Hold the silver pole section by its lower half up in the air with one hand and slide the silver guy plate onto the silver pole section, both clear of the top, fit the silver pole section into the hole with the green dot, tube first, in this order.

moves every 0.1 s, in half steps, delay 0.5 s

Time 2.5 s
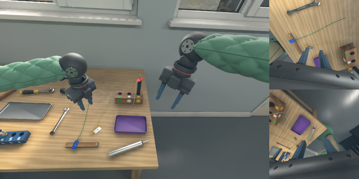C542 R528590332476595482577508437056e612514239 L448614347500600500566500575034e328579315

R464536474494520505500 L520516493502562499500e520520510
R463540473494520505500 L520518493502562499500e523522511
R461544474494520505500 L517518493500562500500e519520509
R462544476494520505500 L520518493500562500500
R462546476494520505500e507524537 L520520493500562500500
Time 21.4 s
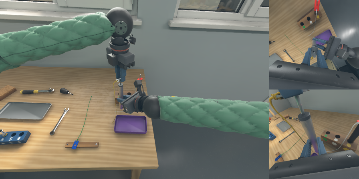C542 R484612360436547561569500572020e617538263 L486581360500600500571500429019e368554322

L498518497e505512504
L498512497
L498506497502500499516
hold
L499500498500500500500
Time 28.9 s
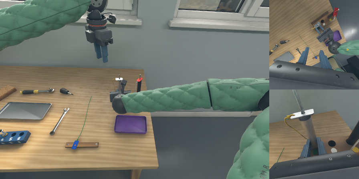C542 R480630393487546588599500514020e590545301 L465567375500600500571500429035e358549318

R499498498500500500500
hold
R498490494
R500486490
R502480479
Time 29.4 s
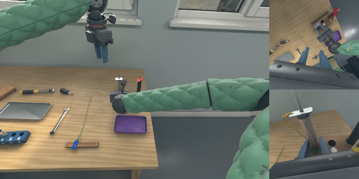C542 R480631393487547587599500514041e590545301 L465568376500600500571500429035e358549318

R502478466
R505472452
R507464438
R508462432
R507462435
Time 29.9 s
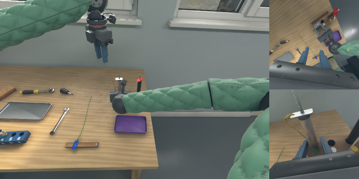C542 R481629391487547587599500514041e591543300 L465568375500600500571500429035e358549318

R505470449
R502480466
R501490482
R500496493
hold
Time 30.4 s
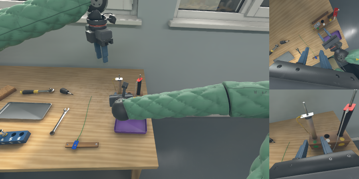C542 R483620376487547587599500515041e597539291 L465568375500600500571500429035e358549318

R498496497
hold
hold
hold
hold
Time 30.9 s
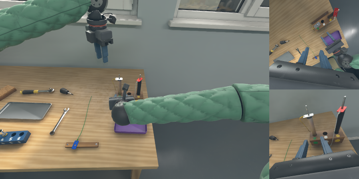C542 R484618371487547587599500514041e599538289 L465568375500600500571500429035e358549318

hold
hold
hold
hold
hold
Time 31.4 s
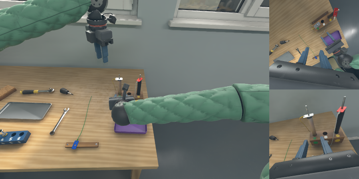C542 R484618371487547587599500514041e599538288 L465568375500600500571500429035e358549318

hold
hold
hold
hold
hold
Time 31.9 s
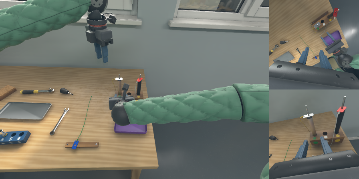C542 R484618371487547587599500514041e599538288 L465568375500600500571500429035e358549318

done
